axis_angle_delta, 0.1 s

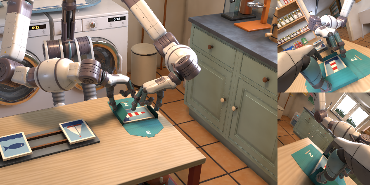R 581 81 63, 5 29 -96, -25 93 27, 57, tips 21 5 153, 21 110 154, 8 54 93. L 670 147 64, -12 -24 -96, -3 97 -23, 63, tips 22 -1 153, 21 -114 155, 8 -54 93. Base. Camera 2026 -499 937, -80 36 -47, 39 92 4

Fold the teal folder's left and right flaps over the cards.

right position: -0.1 1.6 -0.1; rotation: -0.96 -0.28 0.00 1.5; gripper: 5.6; thumb: 0.1 0.1 0.0; index: 0.0 0.0 0.0; middle: 0.0 0.0 0.0
left position: -0.1 -1.7 -0.5; rotation: 0.99 -0.02 -0.12 4.1; gripper: 6.3; thumb: 0.0 0.0 0.0; index: 0.0 0.1 0.0; middle: 0.0 0.0 0.1
base: 0.0 0.0 0.0
